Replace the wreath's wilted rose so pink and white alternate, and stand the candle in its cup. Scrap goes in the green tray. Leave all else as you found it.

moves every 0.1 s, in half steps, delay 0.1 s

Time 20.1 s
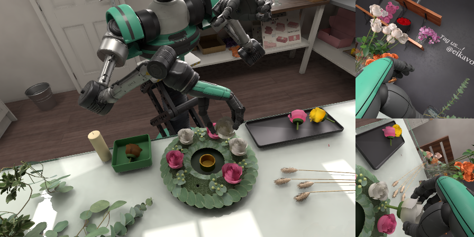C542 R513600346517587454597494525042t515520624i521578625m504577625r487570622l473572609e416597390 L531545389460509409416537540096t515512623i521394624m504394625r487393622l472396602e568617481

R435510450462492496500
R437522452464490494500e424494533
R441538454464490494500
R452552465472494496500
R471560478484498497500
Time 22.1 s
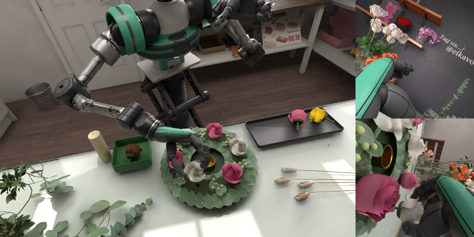C542 R494621331533554423593496537042t515520624i521577625m504577625r487570622l473572609e389600405 L531545389460509409416537540096t515512623i521394624m504394625r487393622l472396602e568617481

hold
hold
R500512500
R500524500
R500534500
R500536500
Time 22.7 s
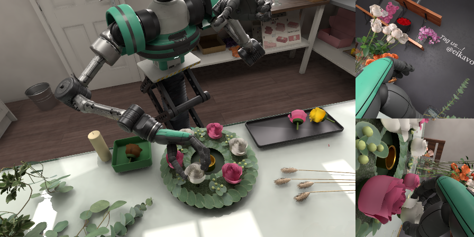C542 R494624331533554423593496537042t515520624i521578625m504577625r487570622l473572609e389601406 L532545389460509409416537540096t515512623i521394624m504394625r487393622l472396602e568617481

R498530500
R498520500
R498510502500500502500
hold
hold
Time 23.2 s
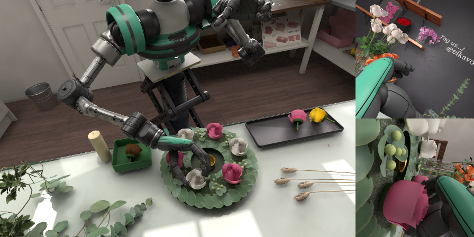C542 R494629331533554423593496537042t515520624i521578625m503577625r487570622l473572609e389603407 L532545389460509409416537540096t515512623i521394624m504394625r487393622l472396602e568617481

hold
Rt503527493i499482497m501489498
Rt501509498i500494499m500496499
Rt500499500i500501500m500501500r500501500l500501500
Rt500499500i500501500m500501500r500502500l500502500
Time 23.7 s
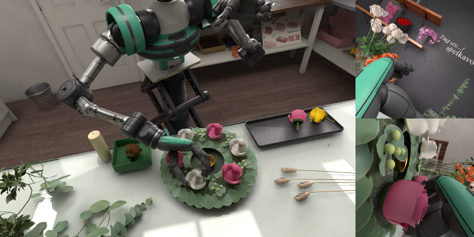C542 R494630331533554423593496537044t515520624i521578625m503578626r487570622l473572609e389603407 L531545389460509409416537540096t515512623i521394624m504394625r487393622l472396602e568617481

R500502500t500499500i500501500m500502500r500503500l500503500
R500502500t500499500i500502500m500502500r500503500l500503500
Rt500494500i500505500m500505500r500507500l500507500
Rt501486500i500510500m501509500r500513500l501512500
Rt501486500i500507500m501506500r500512500
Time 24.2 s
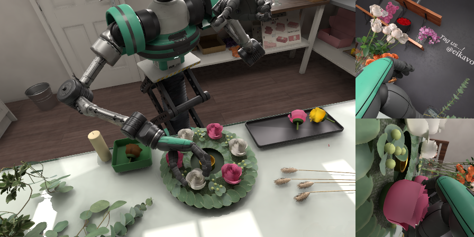C542 R494630331533555423593496537051t514516624i521582625m503582626r487575622l472577609e389603407 L531545389460509409416537540096t515512623i521394624m504394625r487393622l472396602e568617481

Rt502490500i500502500m500502500
Ri500498500m500499500l500503500
Rt501499500
Rt501501500l499501500
Rt501502500
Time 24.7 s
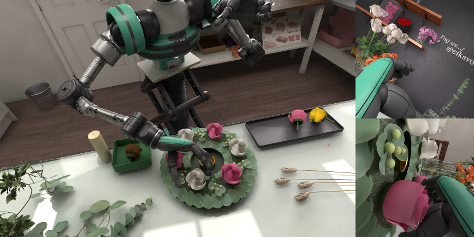C542 R494630331532555423593497537071t515502624i521587625m504587626r487586622l473589609e389603407 L531545389460509409416537540096t515512623i521394624m504394625r487393622l472396602e568617481

Rt501503500l500501500
Rt500504500
hold
Rt500503500l500499500e504512506
Rl500499500e509526511
Rt500502500e511534515
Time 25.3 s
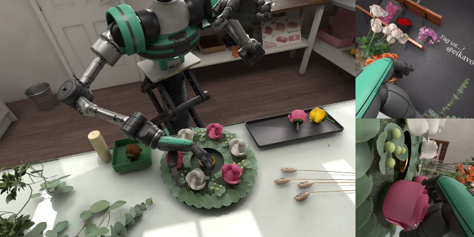C542 R494630331532555423593497537066t515506624i521587625m504587626r487586622l473589609e390604407 L531545389460509409416537540096t515512623i521394624m504394625r487393622l472396602e568617481

R497488512l500501500e503526516
R490466523e487504515
R479440539
R467422550500502498500t500499500
R446428559504504500500e436448532
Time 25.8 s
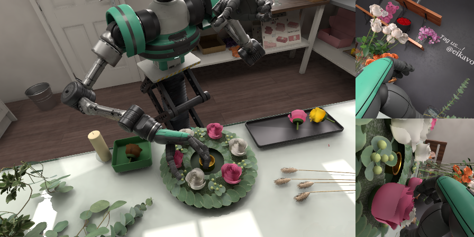C542 R492624335533554423593496537064t515508624i521587625m504587626r487586622l473589609e388606410 L532545389460509409416537540096t515512623i521394624m504394625r487393622l472396602e568617481

R428444559508504503500e440472554
R414464557510506505500e453510575
R403476550510508505500
R397484549512508505500
R395484547512508505500
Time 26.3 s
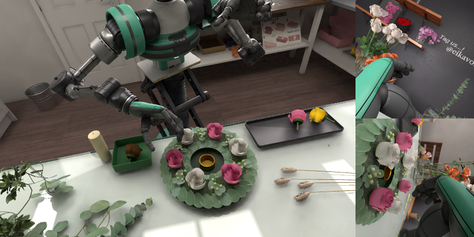C542 R474611350529559425594496533065t515507624i521587625m504587626r487586622l473589609e375604426 L531546389460509409416537540096t515512623i521394624m504394625r487393622l472396602e568617481

R397484549512508505500
R399484550512510505500
R399484550512510505500
R397484549512508507500
R397484549514508505500
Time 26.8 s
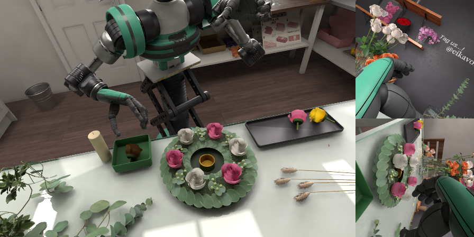C542 R447607362521566428597497526065t515507624i521587625m504587626r487586622l473589609e374613448 L531545389460509409416537540096t515512623i521394624m504394625r487393622l472396602e568617481

R399484550514508505500
R401484550512508505500
R403484548512508505500e503498544
R417486541510506505500e500494534
R436490530508504503500e498494524
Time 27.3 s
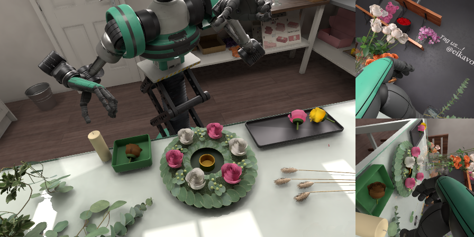C542 R422603375514574434598499519065t515507624i521587625m504587626r487586622l473589609e376616463 L531545389460509409416537540096t515512623i521394624m504394625r487393622l472396602e568617481

R459494519506504502500
R477496511
R490498503
R496500502
hold
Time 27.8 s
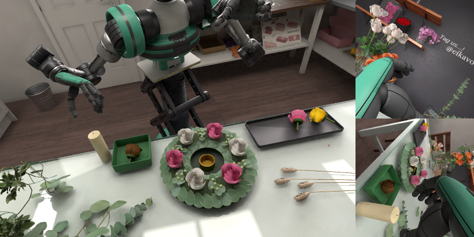C542 R412602379511576436599500517065t515507624i521587625m504587626r487586622l473589609e376615466 L531545389460509409416537540096t515512623i521394624m504394625r487393622l472396602e568617481

hold
R502516494t500501500i500499500m500499500
R507536486t500503500i500498500m500497500r500498500l500499500
R510556477t500505500m500499500l500497500
R510564471t500511500i500495500m500498500r500497500l500497500
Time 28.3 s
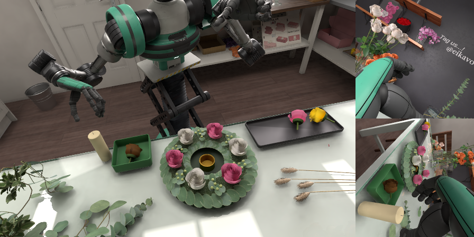C542 R412607378511577437599500517062t515509624i521585625m504585626r487585622l473588609e377616467 L531545389460509409416537540096t515512623i521394624m504394625r487393622l472396602e568617481

R508562470t500501500i500499500m500499500
R506552472t500506500i500496500m500496500r500498500l500498500
R506542474t500497500i500499500m500497500
R505534478
R503522486
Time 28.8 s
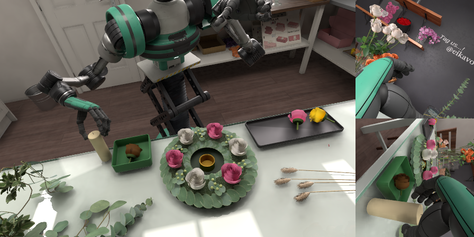C542 R414621370511576436599500517052t515515624i521581626m504582626r487583622l473584609e379619467 L531545389460509409416537540096t515512623i521394624m504394625r487393622l472396602e568617481

R501512492
R500504496
hold
hold
R504500496t500502500i500497500m500497500r500497500l500498500
R507500492t500506500m500498500r500493500l500494500
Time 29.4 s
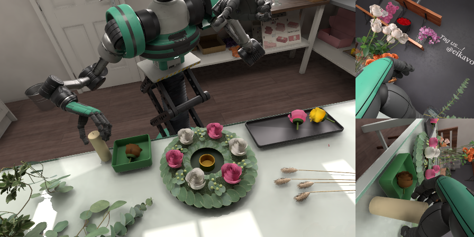C542 R415623369511576436599500517054t515512624i521582626m504581626r487583622l473584609e379620466 L531545389460509409416537540096t515512623i521394624m504394625r487393622l472396602e568617481

Rt500502500i500498500m500498500r500498500l500499500
Rt500506500i500494500m500494500r500495500l500496500
Rt500504500i500490500r500495500l500496500
Ri500495500m500494500l500491500
Rt500504500i500495500m500494500r500494500l500497500
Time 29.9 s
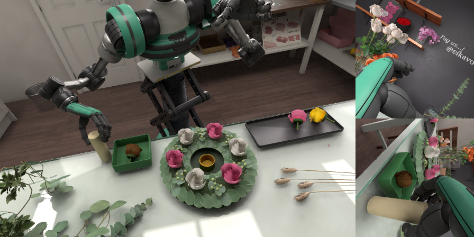C542 R415623368511576436599500517041t515519624i521574626m504575626r487575622l473578609e379619465 L531545389460509409416537540096t515512623i521394624m504394625r487393622l472396602e568617481

Rt500503499m500499499r500494500l500496500
Rt501517496i499489497m500497498r500494500l500495500
R500496500t503529491i499483495m500494497
R500476500t503531490i499481494m500493498
R502450500t503529491i499479494m500492498r500499500l500498500e481482481
